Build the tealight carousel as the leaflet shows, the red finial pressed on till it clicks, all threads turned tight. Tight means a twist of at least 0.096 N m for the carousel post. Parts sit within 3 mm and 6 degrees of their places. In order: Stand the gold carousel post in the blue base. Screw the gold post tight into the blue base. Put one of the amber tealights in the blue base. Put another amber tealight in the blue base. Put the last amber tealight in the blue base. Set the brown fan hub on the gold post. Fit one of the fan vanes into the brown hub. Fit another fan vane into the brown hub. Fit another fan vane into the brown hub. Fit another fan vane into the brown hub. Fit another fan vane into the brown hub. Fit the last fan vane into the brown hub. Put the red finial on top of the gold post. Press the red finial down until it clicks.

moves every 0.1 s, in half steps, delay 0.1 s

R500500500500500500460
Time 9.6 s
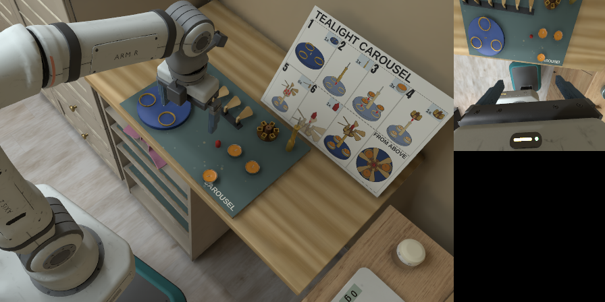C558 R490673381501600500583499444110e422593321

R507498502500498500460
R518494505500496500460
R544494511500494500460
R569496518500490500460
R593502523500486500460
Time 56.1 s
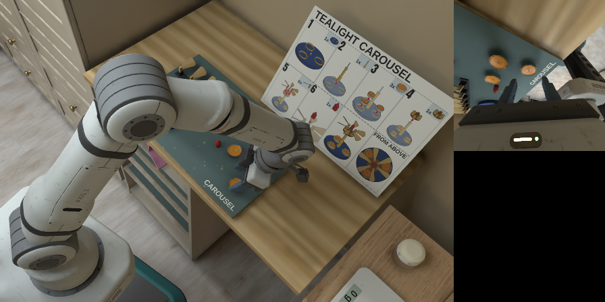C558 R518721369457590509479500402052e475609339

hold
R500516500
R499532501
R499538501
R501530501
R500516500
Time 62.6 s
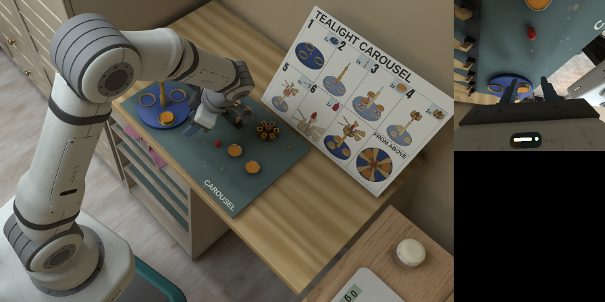C558 R491719405457590509482501402048e462606353

R608500434499470499500
R604502435499470499500
R598504438500472500500
R585506447499476499500
R568506458499480499500
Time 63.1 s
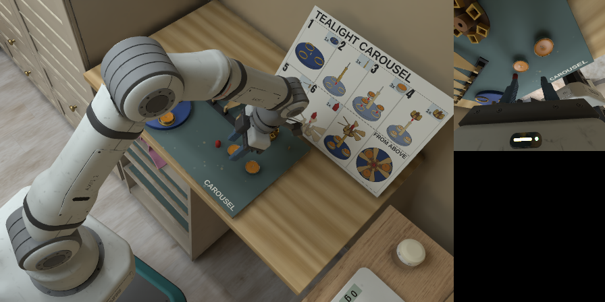C558 R521719386456590496510501400048e479615351

R543508473499486499500
R524508485500492500500
R510504493
hold
R500500500
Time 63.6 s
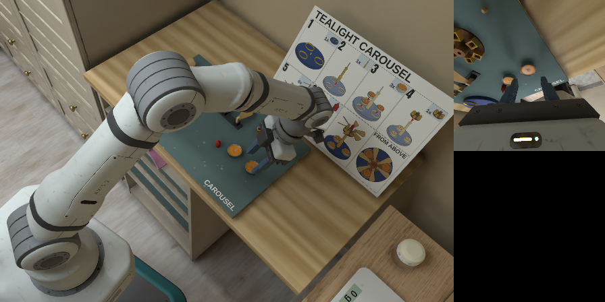C558 R529721381456590492519500402048e484619351

hold
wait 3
R499508501500500500504
R497516503
R497526503
R499532501
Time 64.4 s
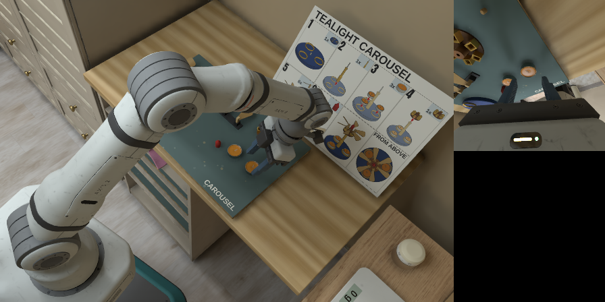C558 R529722382457590492519500402052e484619351

R500528500
R500518500
R499508499
hold
hold
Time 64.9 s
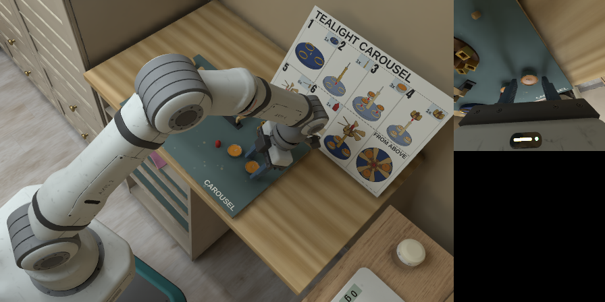C558 R529728382457590492519500402052e486621352

hold
R500500500501500499482
hold
hold
hold
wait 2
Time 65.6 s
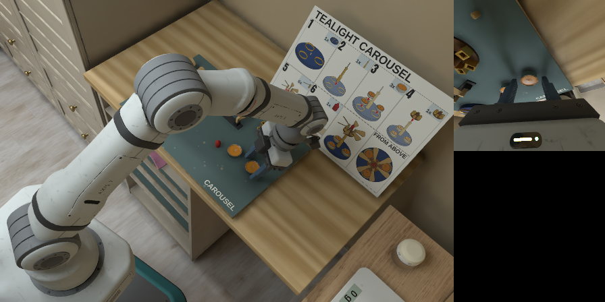C558 R529728382457590492519501402052e486621352

hold
hold
hold
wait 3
R500490500
R499478501
